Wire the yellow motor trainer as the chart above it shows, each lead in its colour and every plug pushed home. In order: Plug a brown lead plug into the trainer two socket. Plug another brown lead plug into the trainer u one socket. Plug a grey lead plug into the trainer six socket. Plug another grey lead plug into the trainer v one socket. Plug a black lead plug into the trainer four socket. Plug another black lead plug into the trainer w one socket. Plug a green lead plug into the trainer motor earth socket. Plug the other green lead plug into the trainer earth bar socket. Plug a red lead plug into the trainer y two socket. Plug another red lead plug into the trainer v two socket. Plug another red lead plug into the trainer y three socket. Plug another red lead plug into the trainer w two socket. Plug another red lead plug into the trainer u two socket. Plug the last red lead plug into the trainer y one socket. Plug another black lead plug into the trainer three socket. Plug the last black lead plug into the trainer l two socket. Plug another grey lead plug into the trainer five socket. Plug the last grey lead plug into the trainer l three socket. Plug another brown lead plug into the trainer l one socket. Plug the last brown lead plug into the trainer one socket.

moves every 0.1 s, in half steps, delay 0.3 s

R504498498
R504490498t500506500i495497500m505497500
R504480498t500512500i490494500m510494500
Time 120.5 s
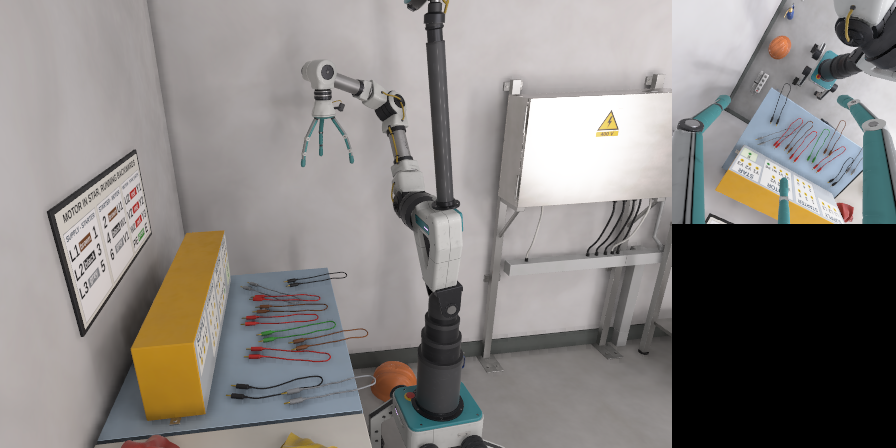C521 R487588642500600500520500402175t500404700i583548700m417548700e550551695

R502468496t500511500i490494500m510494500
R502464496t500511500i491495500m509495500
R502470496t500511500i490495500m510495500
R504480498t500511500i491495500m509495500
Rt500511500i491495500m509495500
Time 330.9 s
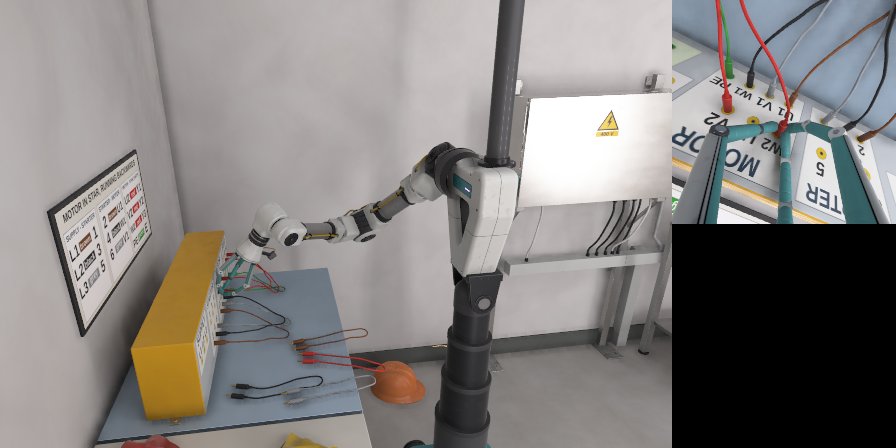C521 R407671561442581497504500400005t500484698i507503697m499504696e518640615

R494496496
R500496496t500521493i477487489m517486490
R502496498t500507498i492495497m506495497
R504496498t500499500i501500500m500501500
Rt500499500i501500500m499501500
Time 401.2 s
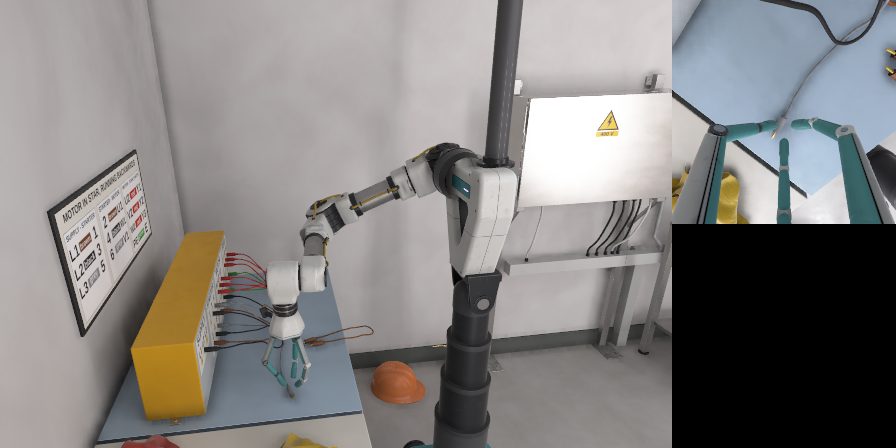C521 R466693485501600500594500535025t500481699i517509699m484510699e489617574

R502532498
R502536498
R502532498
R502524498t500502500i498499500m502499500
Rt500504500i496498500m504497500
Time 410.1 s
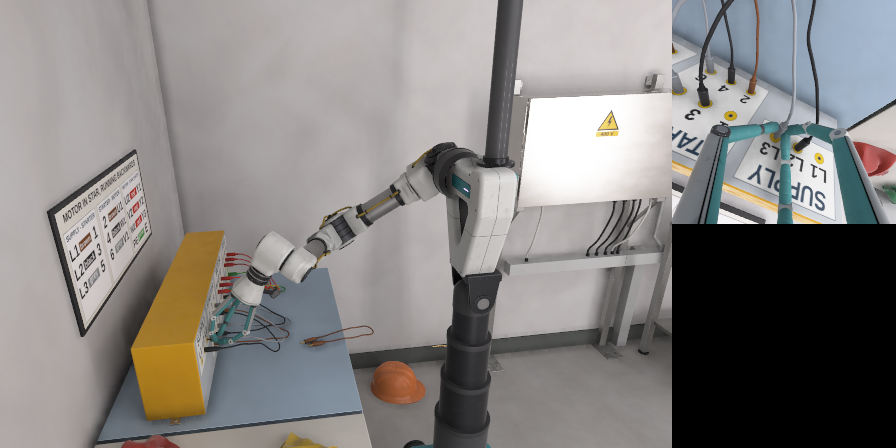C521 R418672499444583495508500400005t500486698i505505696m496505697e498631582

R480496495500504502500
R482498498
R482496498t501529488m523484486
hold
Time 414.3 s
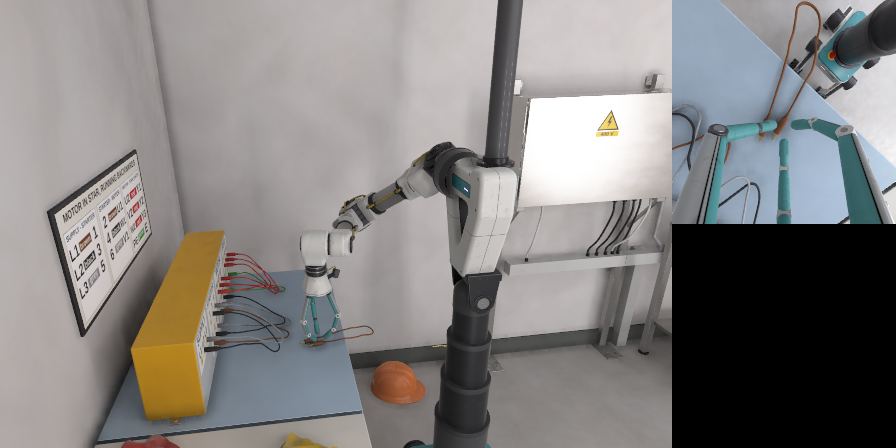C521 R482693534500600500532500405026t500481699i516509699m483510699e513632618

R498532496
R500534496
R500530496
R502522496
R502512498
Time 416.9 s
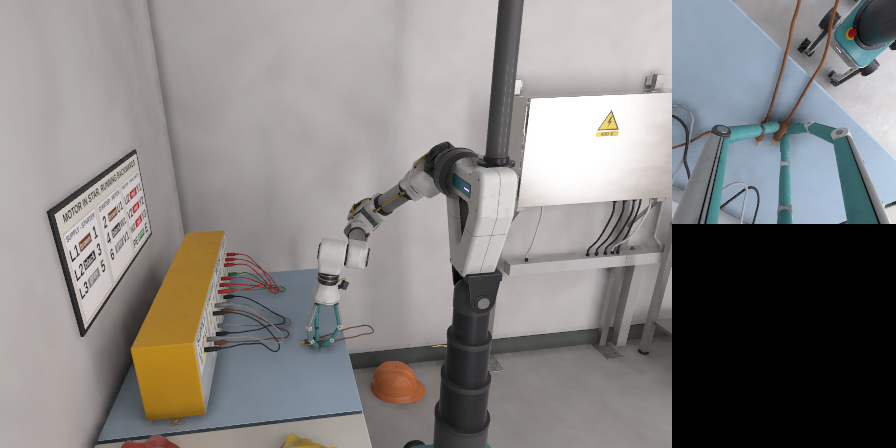C521 R481701533480598494532500405010t500486698i507507697m492507698e522636624

R510506500487500534500i500494500
hold
R504502498i502494500
hold
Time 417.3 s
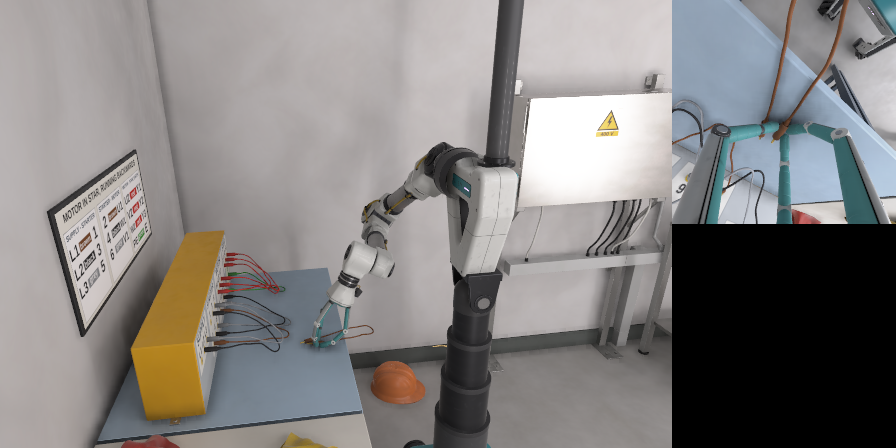C521 R481701533455588485531500405010t500485699i506506697m492506698e534638632

hold
hold
R500488498t500515495i499490499m507491496
R498472496t500517494i497489498m508490495
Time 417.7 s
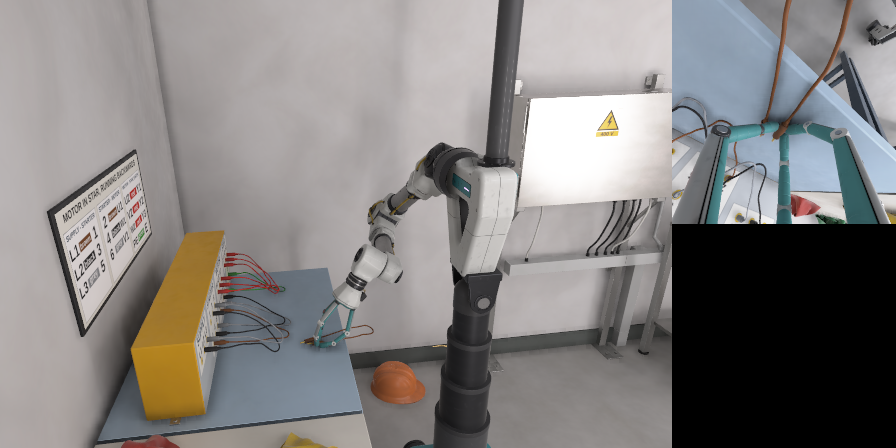C521 R482701533448584482532500405009t500485699i506506697m492505698e538639634

R488450488502502500500
R477432477t500515495i495489496m506490496
R459418461502506498500
R441408446502508496500i495489497m505490497
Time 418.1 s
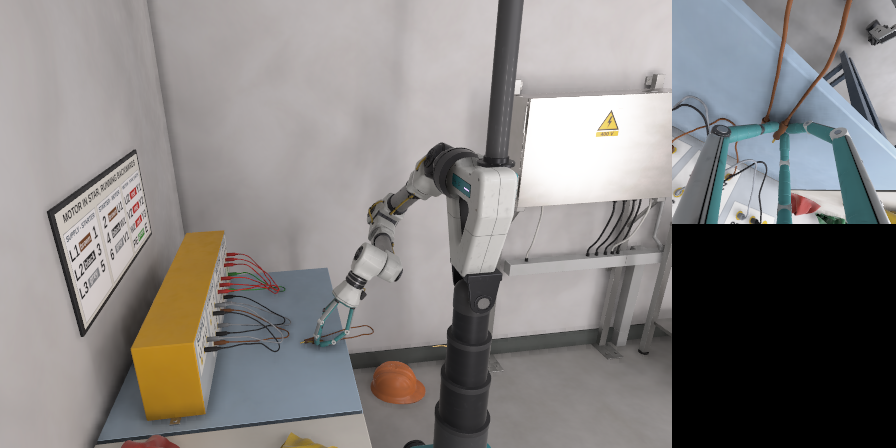C521 R481699533448584482531500405008t500485699i507505698m494505697e538639634

R430406432502508496500
R420408424502510496500e400490405
R416418414502510496500
R412430408502510496500i496489497m504489497
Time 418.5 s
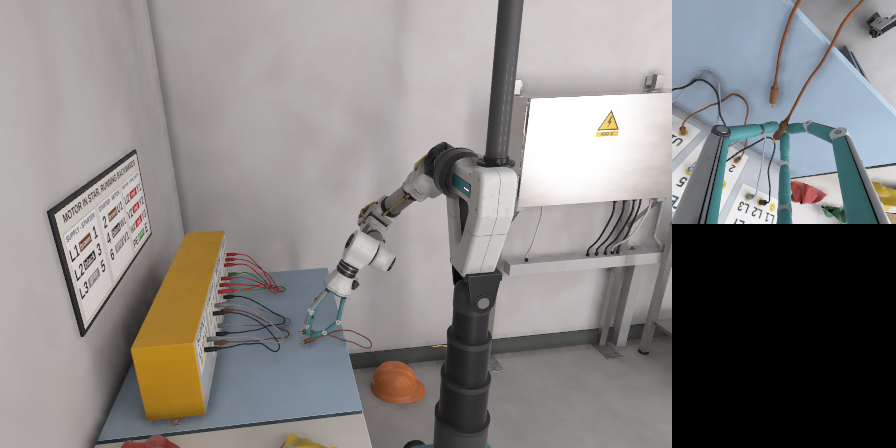C521 R474686527449584485528500404008t500485699i508505698m494505697e530640627

R413444400500510496500
R413458394500508496500
R411468390500510496500
R411474390502510496500
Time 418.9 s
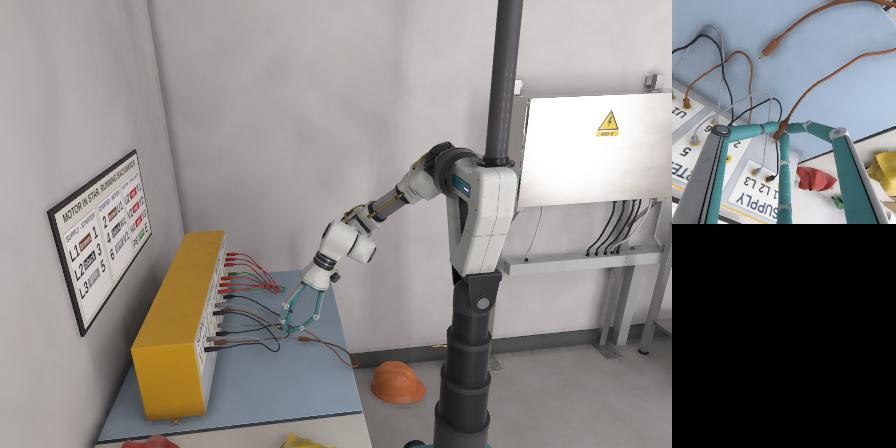C521 R459673514450586488523500403008t500485699i508505698m494505697e513638609

R411480390500510496500m503489497
R413484394500508496500
R420494406500506498500
R432504422500504498500
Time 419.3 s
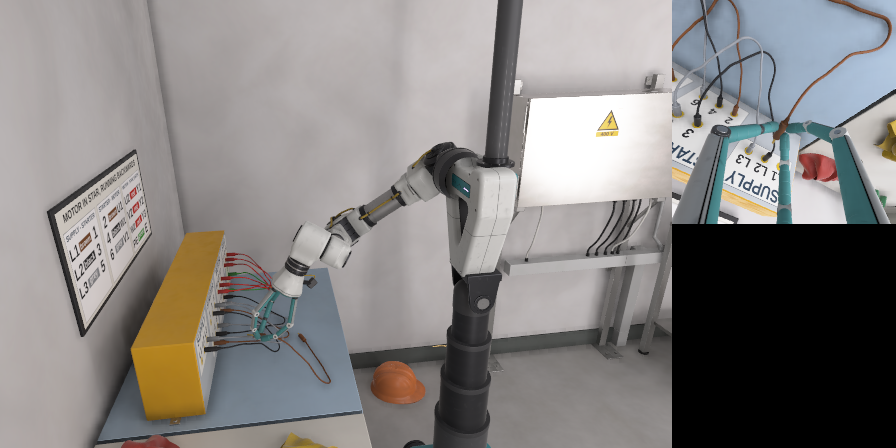C521 R444669496452588492517500402008t500485699i508505698m494505697e502635588

R451516447
R467522469
R482516486
hold
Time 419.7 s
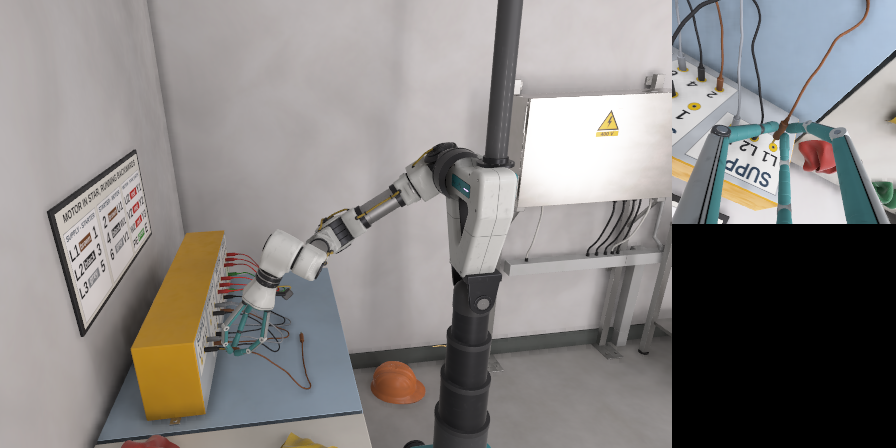C521 R431668482454589494514501401008t500485699i508505698m493505697e496629570

hold
hold
hold
hold
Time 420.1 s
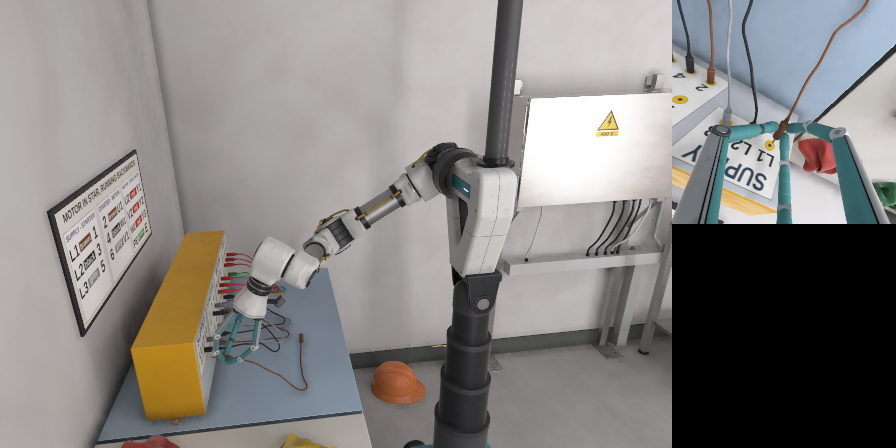C521 R428671479454589494514500401008t500485699i508505698m494505697e495628565

hold
R492500496500504496500
R482500494500508490500
R476498491502508486500
R478498489502508486500t500516494i496488496m502490497
R484500492
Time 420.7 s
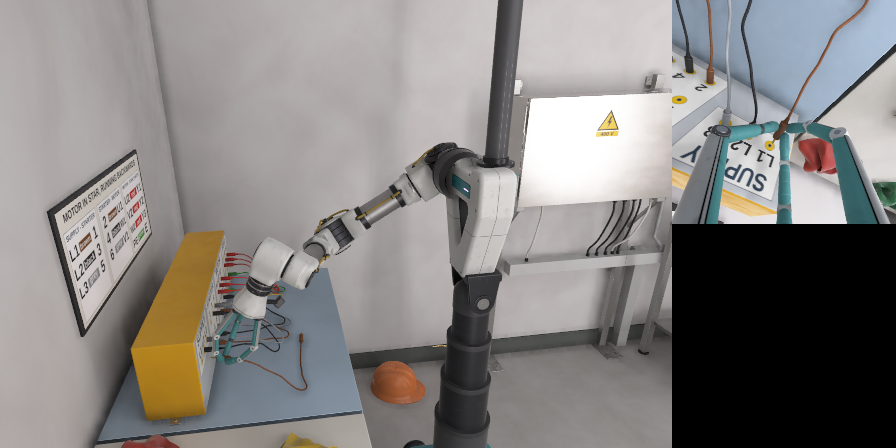C521 R427671479455589494513500401008t500485699i508505698m494505697e495628565

R488500494
R492502496
R494502496500500502500
R496502496500500512500
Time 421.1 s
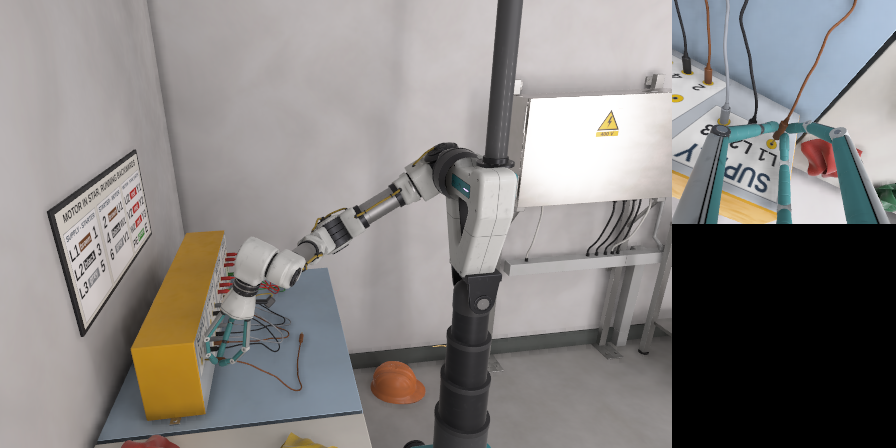C521 R424672478461592497509500400008t500485699i507505698m493505697e494625560

R500500498497500526500
R504498500497500538500
R508494500495500544500
R504492498
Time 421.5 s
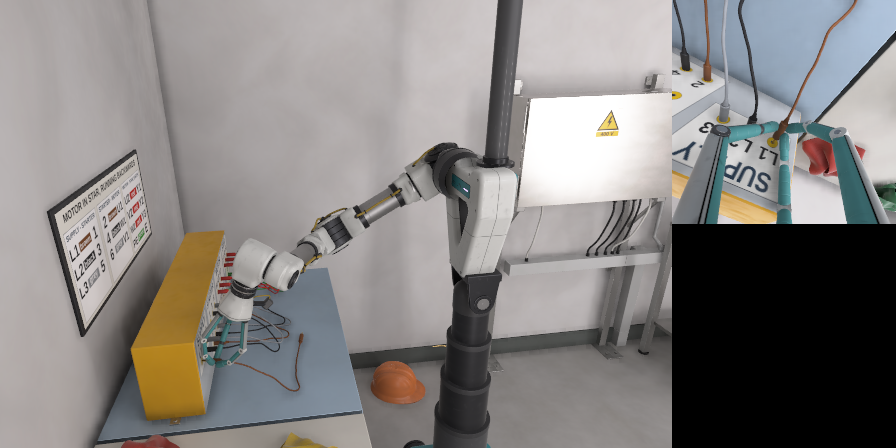C521 R422672478458591497508500400008t500485699i507505698m493505697e494625559

R500492498498500512500
R496494498500500500500
hold
hold
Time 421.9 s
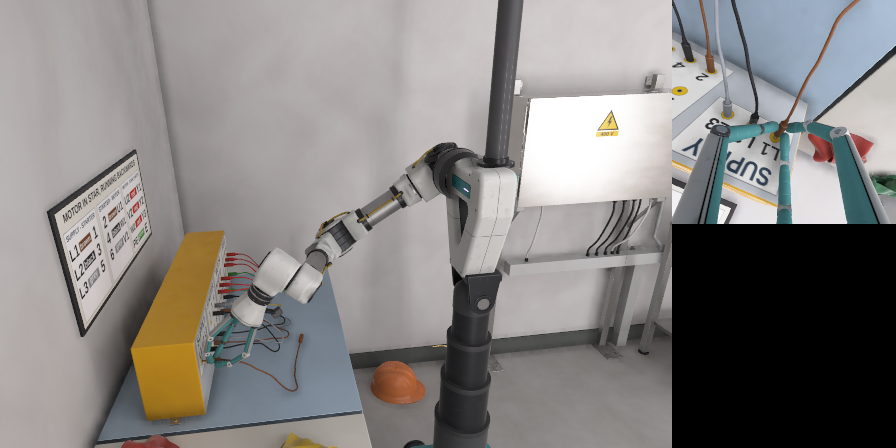C521 R421672478441581495508500400009t500485698i509504698m494505697e496630564

R500496498
hold
Rt500517494i494489496m501490498
Rt500527489i484483491m510484494
R498496498t500533485i476479486m518479489
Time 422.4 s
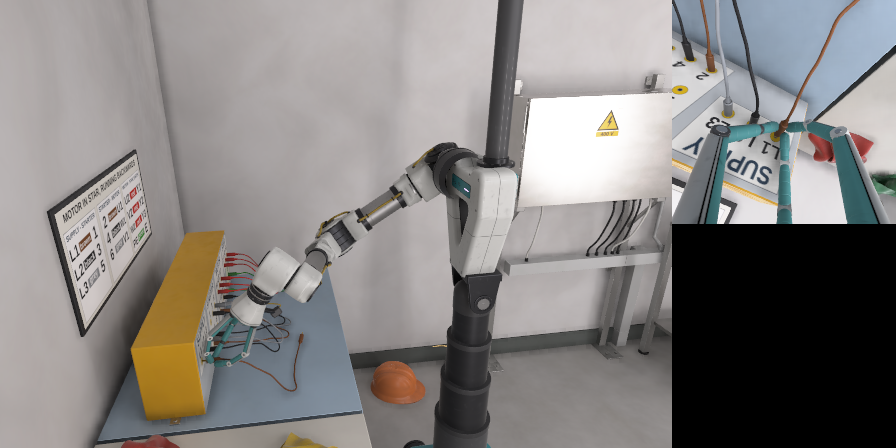C521 R421671478442581495509500400009t500485698i509504698m494505697e496630564

R494496496t500534485i476478486
R488496496500502500500t500530488
R484496496t500529488m513477490
R482498496500502500500
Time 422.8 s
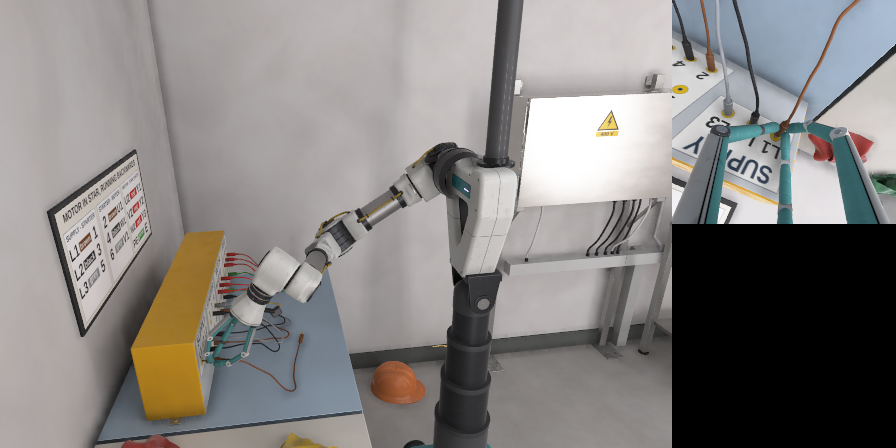C521 R421671478442581495509500400006t500487697i508505698m497506697e496630564

R482498496500502500500
R480498495500504500500m510477491
R478498495
R478496495t500530487i475478485m507477492
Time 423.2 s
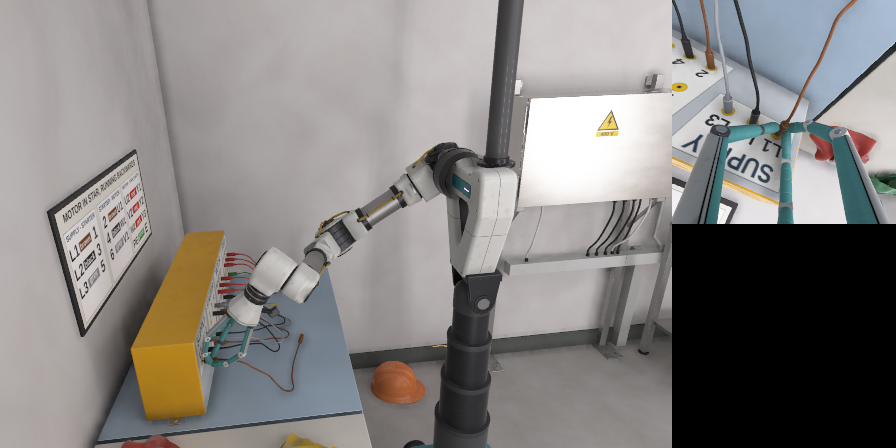C521 R419671477442581495508500400006t500486697i508504698m499505696e496629563

R482498496
hold
Ri475480485m505477492
R486498498t500529490i468484483m521484486
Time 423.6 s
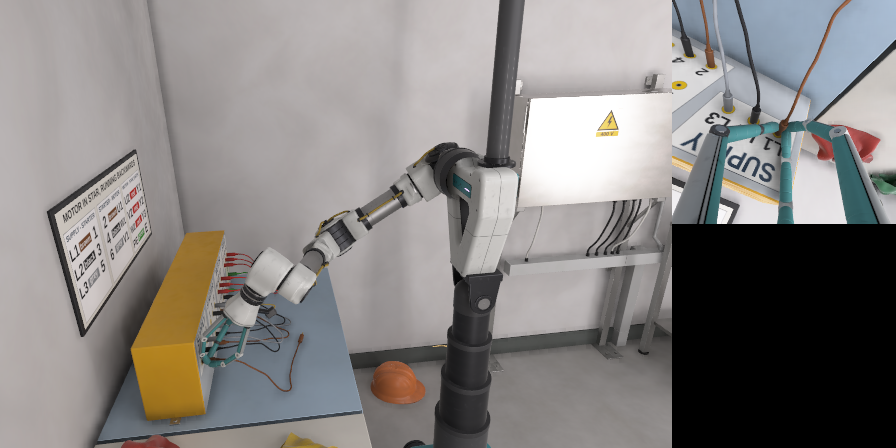C521 R418671477443582497506500400006t500485697i509503698m500504696e495628561

hold
hold
R494498496t500527490i469482483m518482488
R500500496t500520493i476486488m514486491
R502500498t500507498i492495497m505495497
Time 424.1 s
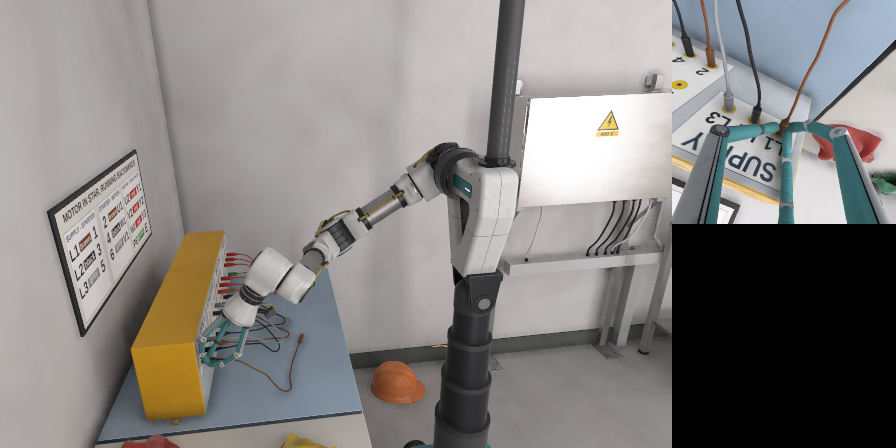C521 R417671477443582497506500400006t500486697i509504698m502505695e495628561

R504500498500500500500t500499500i501500500m500501500
Rt500499500i501500500m499501500
R506498498t500499500i501500500m499501500
R510492498t500498500i501501500m498501500
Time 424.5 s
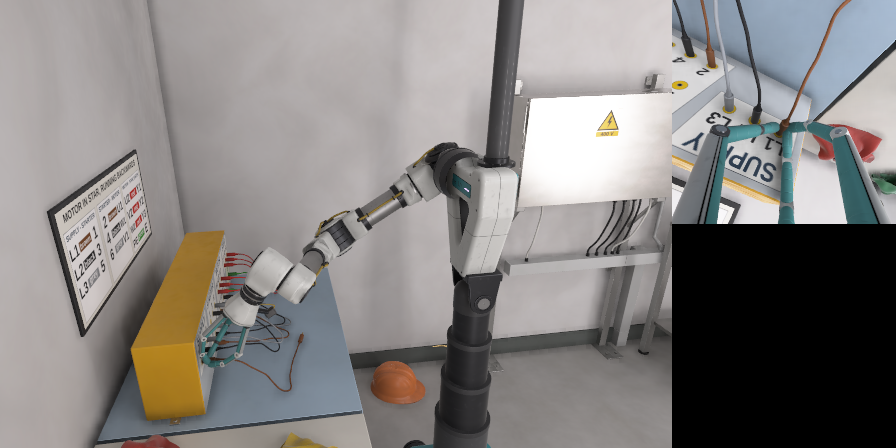C521 R418671477442581497506500400008t500486697i510505698m501505695e495628561

R516482498m498501500
R528468503500502500500e494492510
R542458511500508498500t500499501i503502500m492502502
R555462529500528490500i504502500m489502503
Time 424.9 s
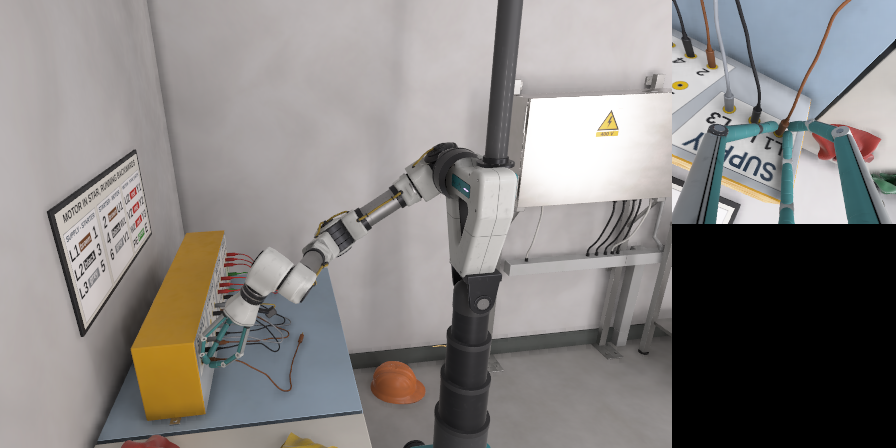C521 R418670477442582497506500400012t500483698i512506699m499507695e496628562

R567474550500548482500i504502501m489502503
R570494566499566476500t500500501m493501502
R568514578495574474500t500499501m496501501
R564528586493578474500e512520508
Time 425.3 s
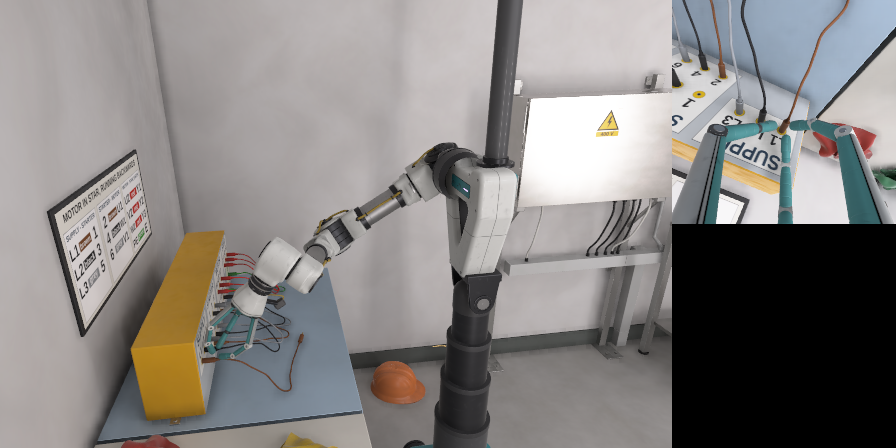C521 R425665480444583501497499400020t500482699i515508699m490509698e495628563

R560538592491580476500m498500500e485484548
R556540593489580476500e470462579
R556540595485580478500e474462593
R558540597481580477500e492484598
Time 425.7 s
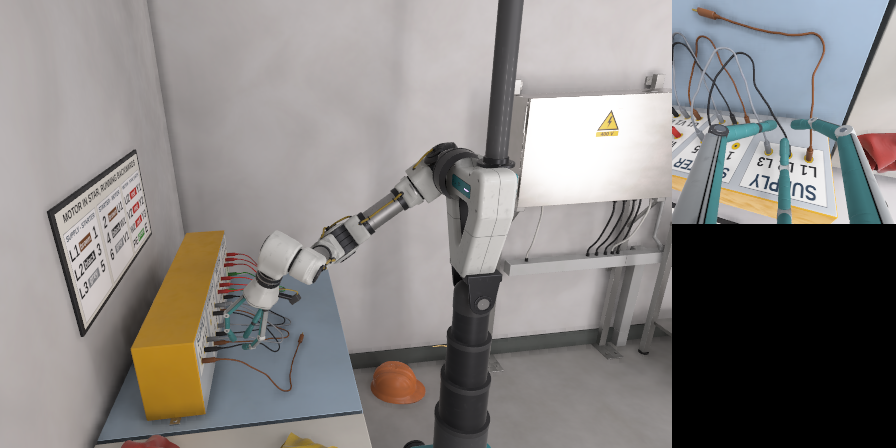C521 R437668494461591517457499410025t500481700i516509700m484510699e498632561

R560542598478580481500e507498606
R560542598476580483500e515498618
R560542598476580485500e521486635
R560544598474580489500e526474647
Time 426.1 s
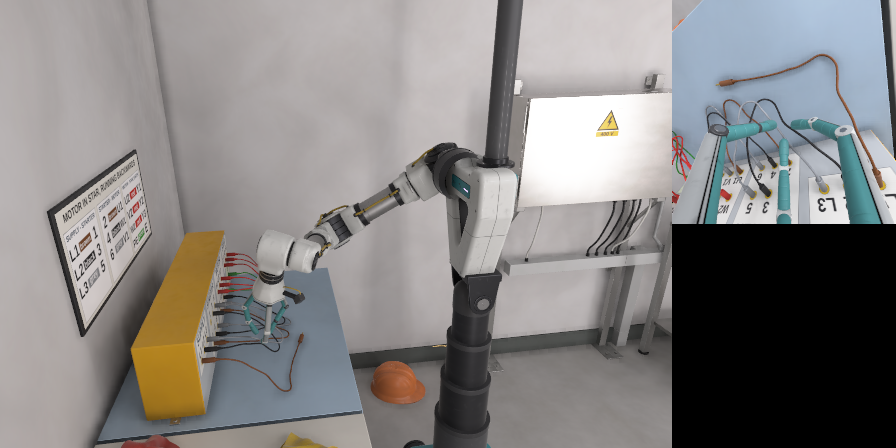C521 R447675510482596521422499437025t500481700i516509700m483510699e495628575

R560544596474578491500e534464655
R556544587476572493500e544468643
R550544573478562495500e553486619
R537542551484544498500
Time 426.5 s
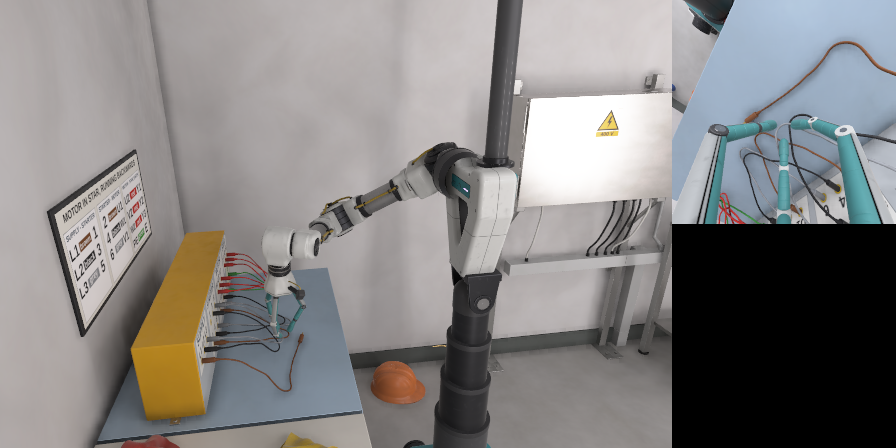C521 R457683526496599512403499478025t500481700i516509700m483510699e498626596

R523538531492526500500
R512524512
R506512502
hold
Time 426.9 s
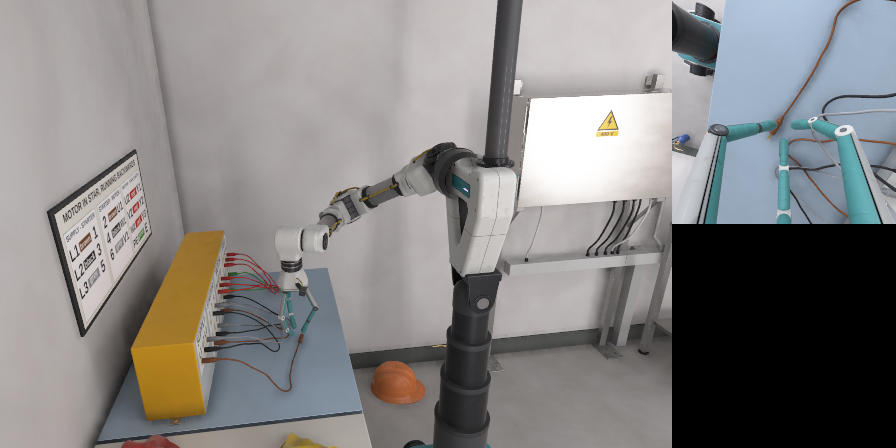C521 R465691537500600501401500510025t500481700i516509700m483510699e506623616

R502500500500500500500
hold
hold
R502506504
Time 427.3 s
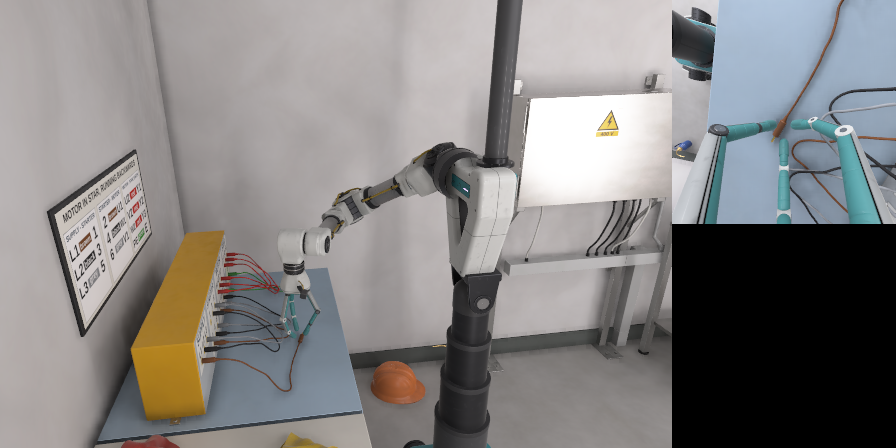C521 R466693538500600501401500514025t500481700i516509700m483510699e508625618

R502518510498498500500
R502530512
R502536512
R502532506500498502500
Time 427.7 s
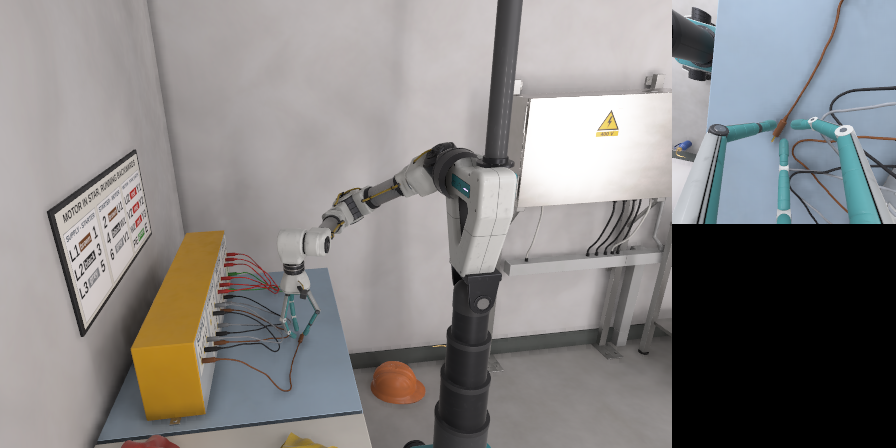C521 R466694538500600501401500513025t500481700i516509700m483510699e508625619

R502524502t500503500i497499500m502499500
Rt500505500i495498500m504498500
R502504498t500505500i495497500
Rt500505500i495497500m503498500
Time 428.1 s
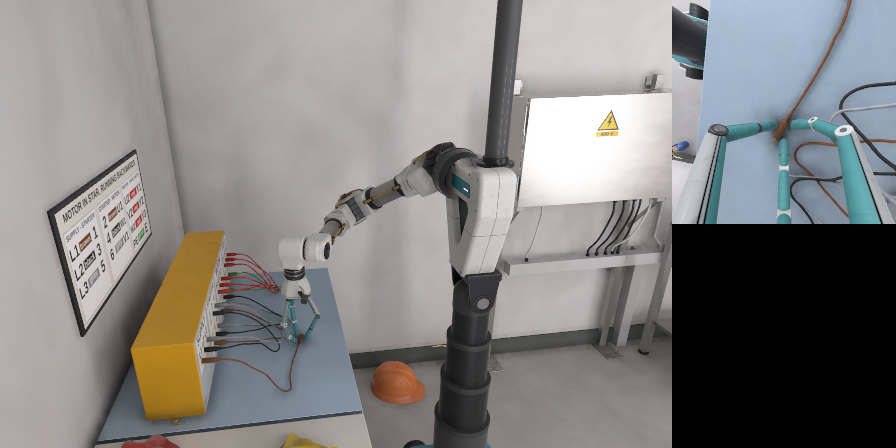C521 R466700540500600500401500512025t500481700i516509700m483510699e510626620

Rt500500499i500499500m504498501
Rt500500499m504497500
Rm505497500
Rt500500501m505497500
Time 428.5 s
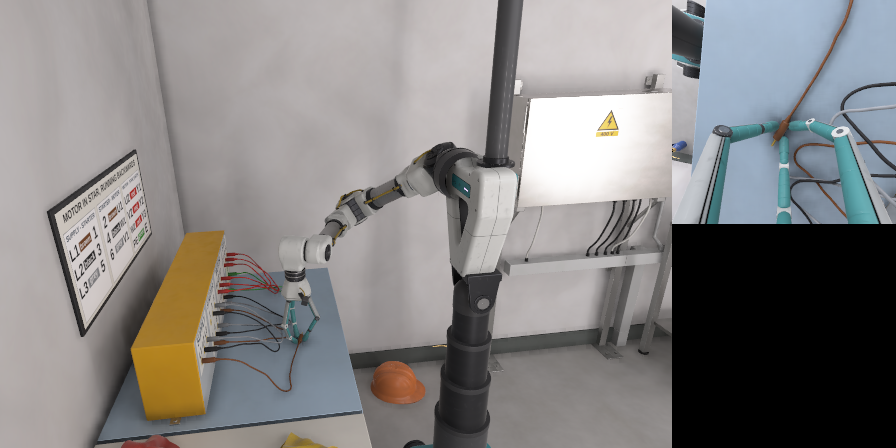C521 R466700540499600500401500512017t500485700i512508700m487508700e511627620

Rm505497500
Rm505496500
Rt500500499m505496499
Rt500504499i496499499m503497499
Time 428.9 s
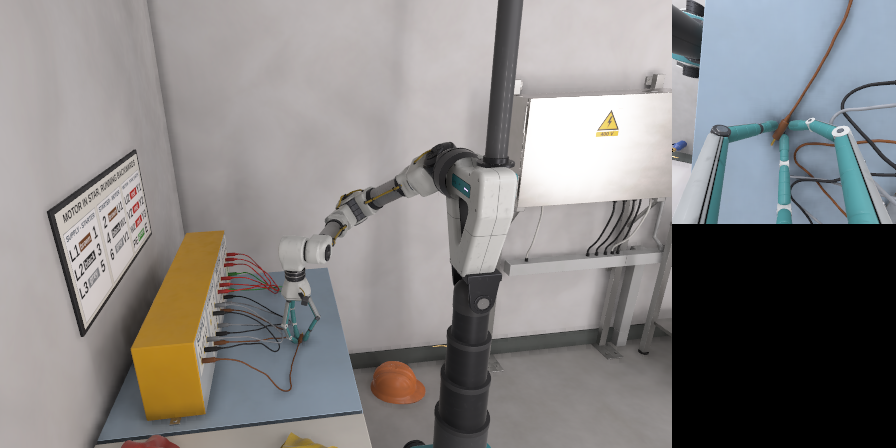C521 R466700541499600500401499512016t500483700i513507700m490506700e511627620

Rt500509497i491496497m507495496
R504502496t500512497i489494496m510493496
Rt500510497i493495497m509492496
Ri497495498
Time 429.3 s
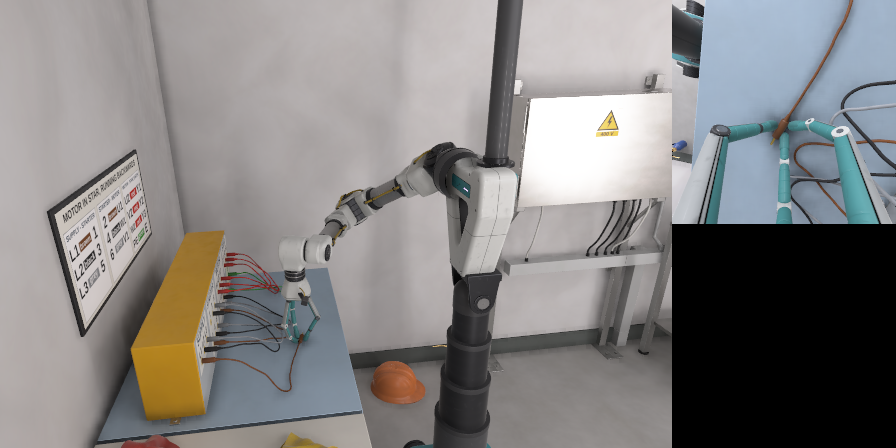C521 R466701541499600500401499512013t500483700i511507699m492505700e511627620

R502500496500496500500m506491496
R502500496500472500500
R502502496500444500500
R502502496500422500500m505490497
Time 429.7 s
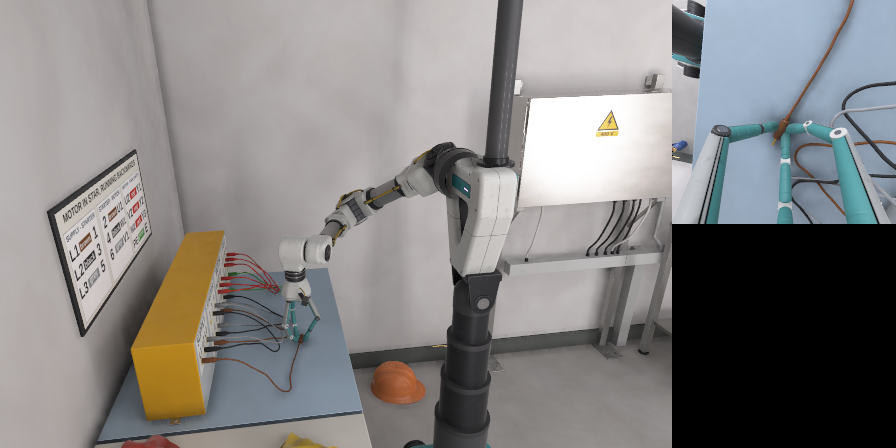C521 R466701541500600500401500512009t500485699i507506698m495506699e511627620

R502502498500412500500
R504502498500408500500
R504502498500406500500i498494499e488472508
R504502498500406500500
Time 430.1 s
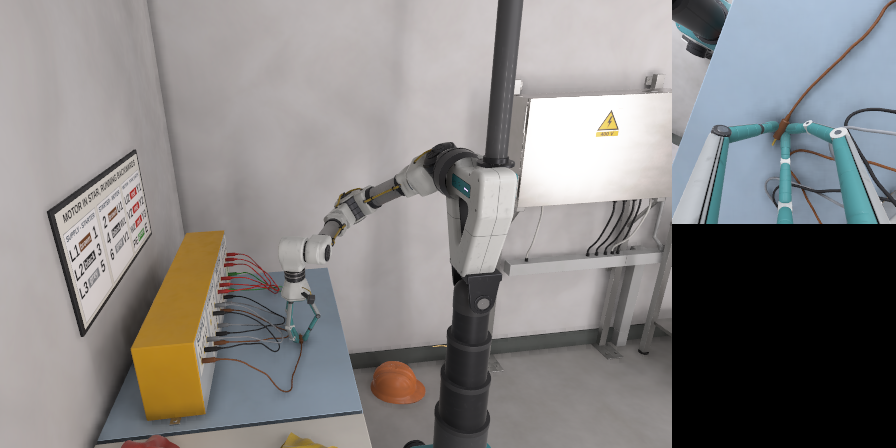C521 R466701540500600500402500482008t500485699i507506698m495506699e510625620

R504502500500408500500
R502502500500408500500m504489497
R504502500502412502500
R506502498510436514500
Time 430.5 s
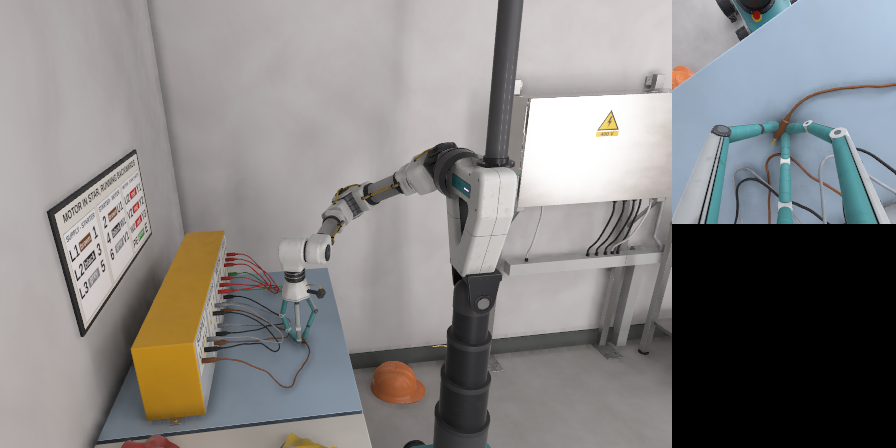C521 R466701540500600500424500435009t500485699i507505698m495505699e508621621

R510504496515464528500
R514504496519484540500
R516506494519494546500i495496497m509493496
R516506494519498548500
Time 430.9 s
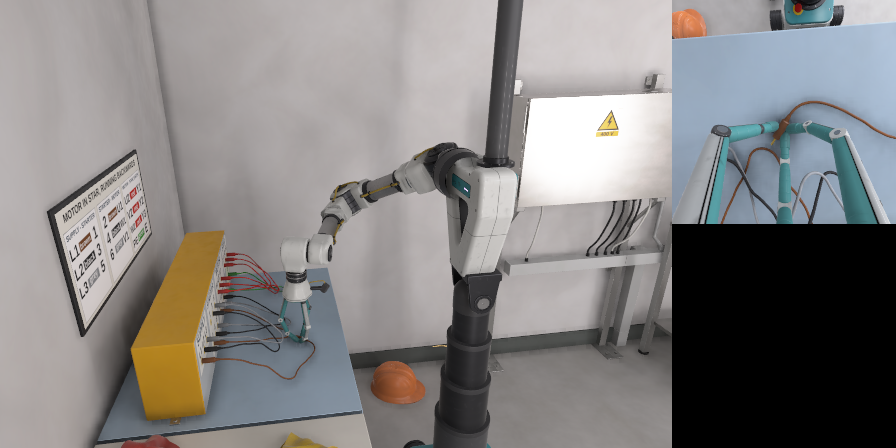C521 R466701540496600502458500409008t500484699i507505698m494505699e506619621

R514506494519500548500
R514508492519500548500i497494498m508491496
R514508494517500546500e507536472
R510506494511500534500
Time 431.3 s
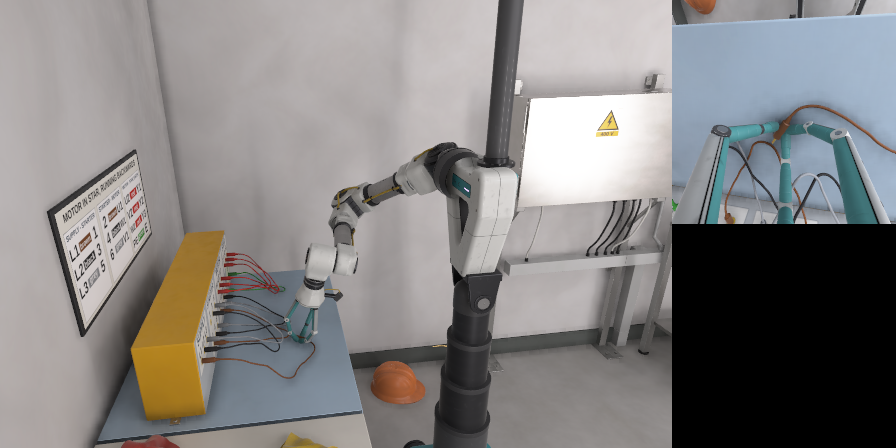C521 R466701540471595512462501407008t500485699i506506697m495506699e507622619

hold
hold
hold
Ri498494499m506491496
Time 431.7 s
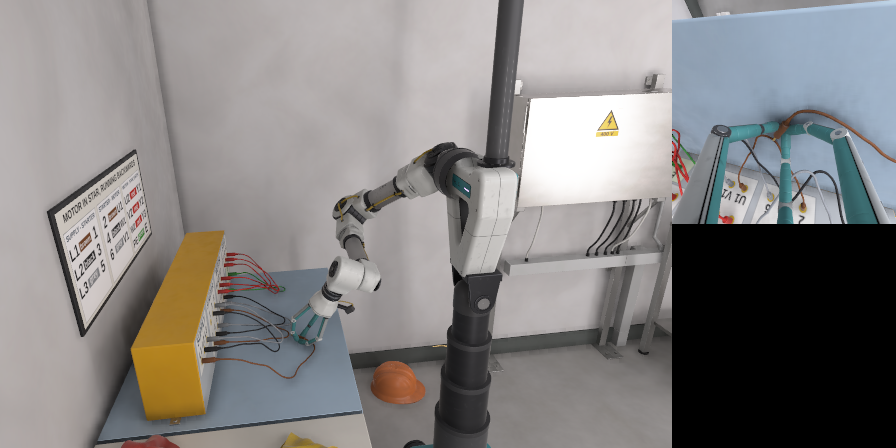C521 R466701540451584520462500408007t500485699i506506697m496506699e508628615

hold
R508500496t500513496i494491497m511488494
R520496493t500515495i492490496m513487492
R530482487500498500500
R538460485500494500500
